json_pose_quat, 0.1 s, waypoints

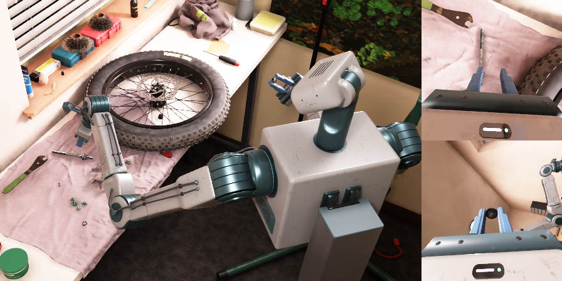R 581 -97 276, -5 79 61, 0 61 -80, 24. L 656 564 80, 30 28 -91, 84 -53 12, 34. Camera -786 614 1435, 68 -25 -69, -29 -96 5
{"right": {"position": [0.581, -0.097, 0.276], "rotation": [0.896, -0.444, -0.023, 0.014], "gripper": 0.024}, "left": {"position": [0.656, 0.564, 0.080], "rotation": [0.047, -0.851, -0.481, -0.205], "gripper": 0.034}}

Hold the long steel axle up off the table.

{"right": {"position": [0.582, -0.097, 0.275], "rotation": [0.892, -0.450, -0.026, 0.014], "gripper": 0.000}, "left": {"position": [0.650, 0.590, 0.025], "rotation": [0.094, -0.848, -0.485, -0.191]}}
